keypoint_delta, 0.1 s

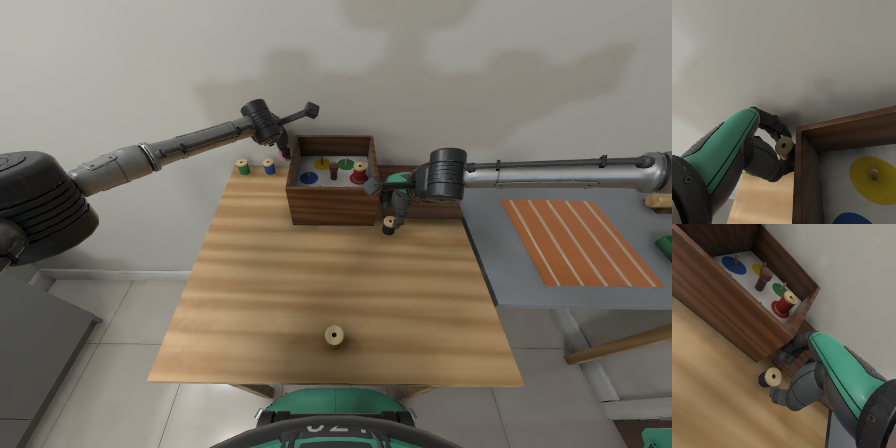R 129 435 376, 0 100 -1, -12 1 99, 46, tips 14 17 124, 23 78 125, 6 77 125, -10 41 66, -22 39 59. L -142 415 592, 9 96 25, 33 21 -92, 26, tips 15 -26 124, 24 -67 125, 6 -67 125, -10 -40 60, -21 -40 55. Base. Head 0 45. Camera 501, 0 78 62, 100 0 0

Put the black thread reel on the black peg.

R501524499499500505500500496t500500500i500500500r500500500l500500500 L506448488498496508516503482t501487496i499504499m500504498r500499498l500500499 B500500500 E500500
